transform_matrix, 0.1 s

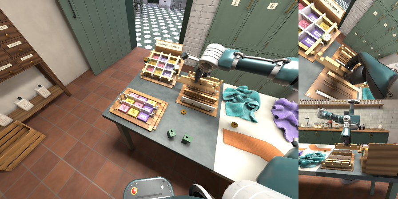R 577 -329 137, -1 0 -100, 84 -54 -1, 7, tips 15 36 124, 24 58 125, 6 58 125, -9 40 63, -19 36 58. Base. Camera 129 -13 554, 63 -6 -78, -10 -99 0
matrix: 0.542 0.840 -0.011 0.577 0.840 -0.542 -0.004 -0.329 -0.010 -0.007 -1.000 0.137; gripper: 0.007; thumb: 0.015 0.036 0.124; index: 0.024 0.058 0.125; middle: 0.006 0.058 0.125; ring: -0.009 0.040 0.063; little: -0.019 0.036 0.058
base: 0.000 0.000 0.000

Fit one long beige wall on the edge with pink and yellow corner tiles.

matrix: 0.543 0.840 -0.013 0.576 0.840 -0.543 -0.003 -0.271 -0.009 -0.010 -1.000 0.146; gripper: 0.000; thumb: 0.017 0.049 0.120; index: 0.023 0.052 0.123; middle: 0.006 0.053 0.123; ring: -0.010 0.040 0.063
